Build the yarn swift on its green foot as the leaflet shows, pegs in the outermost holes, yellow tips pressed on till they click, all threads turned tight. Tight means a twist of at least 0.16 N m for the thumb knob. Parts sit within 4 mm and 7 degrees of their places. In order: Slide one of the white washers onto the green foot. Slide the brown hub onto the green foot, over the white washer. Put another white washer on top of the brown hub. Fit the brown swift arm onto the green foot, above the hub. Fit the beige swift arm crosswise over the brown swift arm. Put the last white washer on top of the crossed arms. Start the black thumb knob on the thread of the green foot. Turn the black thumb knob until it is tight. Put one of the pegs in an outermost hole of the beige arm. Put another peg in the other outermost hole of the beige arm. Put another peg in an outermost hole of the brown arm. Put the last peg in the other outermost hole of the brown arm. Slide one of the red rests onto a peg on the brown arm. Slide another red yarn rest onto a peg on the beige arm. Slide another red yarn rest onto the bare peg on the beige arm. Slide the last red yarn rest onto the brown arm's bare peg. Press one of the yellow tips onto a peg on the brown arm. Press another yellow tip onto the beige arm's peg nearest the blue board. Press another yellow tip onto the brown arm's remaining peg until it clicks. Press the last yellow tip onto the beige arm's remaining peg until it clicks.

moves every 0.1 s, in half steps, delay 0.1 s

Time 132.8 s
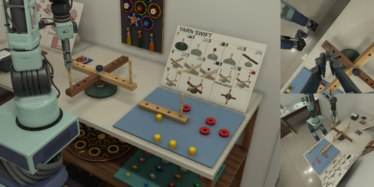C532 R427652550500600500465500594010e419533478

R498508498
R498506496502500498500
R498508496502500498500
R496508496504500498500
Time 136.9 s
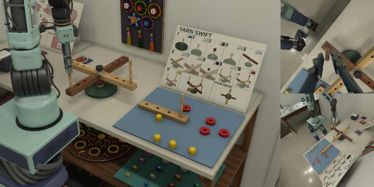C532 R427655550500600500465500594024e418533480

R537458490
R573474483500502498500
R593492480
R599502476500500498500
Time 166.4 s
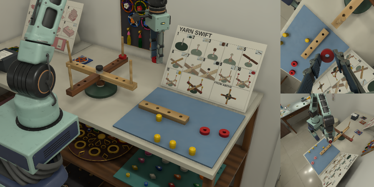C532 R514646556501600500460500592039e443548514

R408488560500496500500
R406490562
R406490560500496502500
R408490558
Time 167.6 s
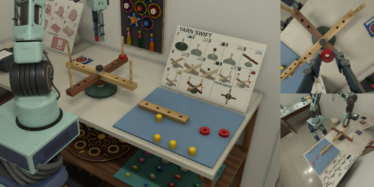C532 R452639594500600500454500589039e418546517

R408492560500498500500
R406496560
R406502560502498502500
R411508556
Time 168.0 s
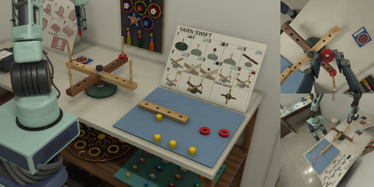C532 R432637607501600500453501588039e411550523

R434522540500498502500
R460530525
R483522511
hold
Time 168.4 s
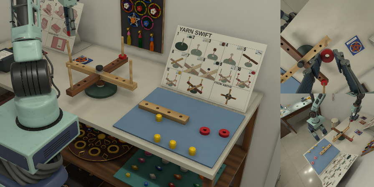C532 R419642615500600499452501588039e407556530

hold
hold
hold
R498504498
R496506496
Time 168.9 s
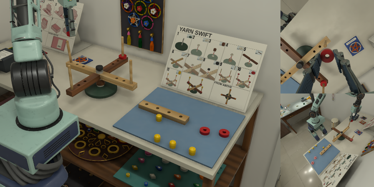C532 R419642615500600500452500588039e407556530

R494508496
R494508496
R494508496
R494506496
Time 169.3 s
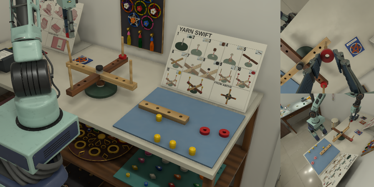C532 R418644614500600500452500588039e406556529

R494506496
R494508496
R494508496
R494508496
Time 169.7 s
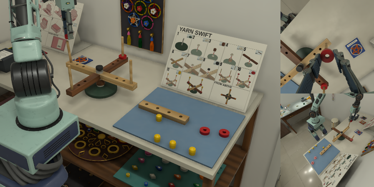C532 R417645614500600500452500588039e405556529

R494506496
R494506496
R494508496
R494508496
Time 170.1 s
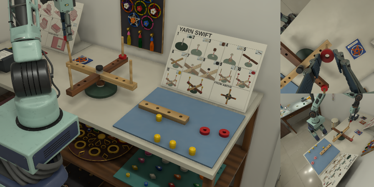C532 R416647613500600500452500588039e405555528

R496508498
R498508500
R500510500
R502510500
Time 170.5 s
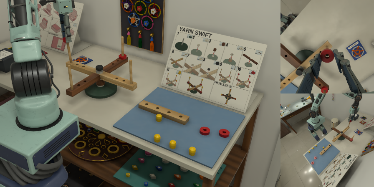C532 R415649612500600500452500588039e404555529

R502510500
R502512500
R500512500
R500510500
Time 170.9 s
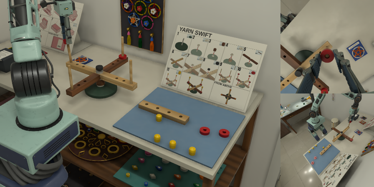C532 R415651612500600500452500588039e404556529

R500508500
R502508500
R502506500
R500502500
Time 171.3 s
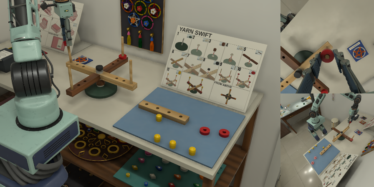C532 R415653612500600500452500588039e404556530

hold
hold
R502524500
R502550500
R504572500
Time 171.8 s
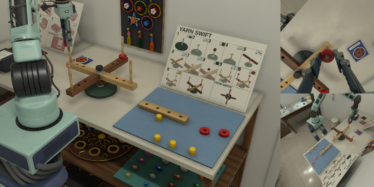C532 R415655612500600500452500588039e404557530

R504578500
R502572500
R502558500
R502536500e491514511
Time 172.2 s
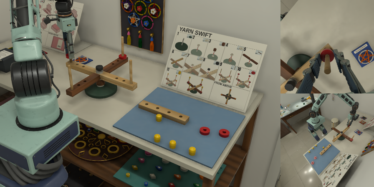C532 R416671612500600499452500588039e404562535

R502522500e492508507
hold
R500504500500500500513
R500500500
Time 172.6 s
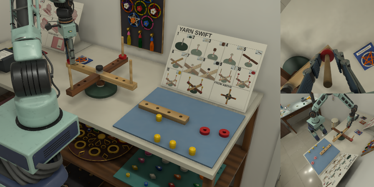C532 R416677612500600500452500588039e403564537

hold
hold
hold
hold
R500474500
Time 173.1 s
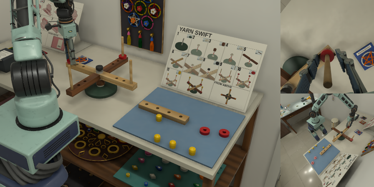C532 R416677612500600500452500588052e403564537

R500446500
R500416498
R500398498
R504392494
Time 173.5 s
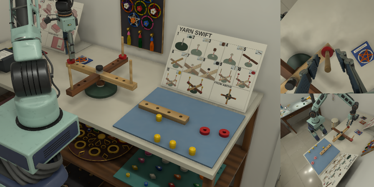C532 R416666612500600500452500588052e403560533

R511400481
R527438452
R543480423
R554508408
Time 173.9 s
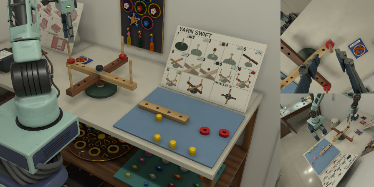C532 R419646607500600500452500588052e406551524

R560518408
R560522412
R562524412
R567524413
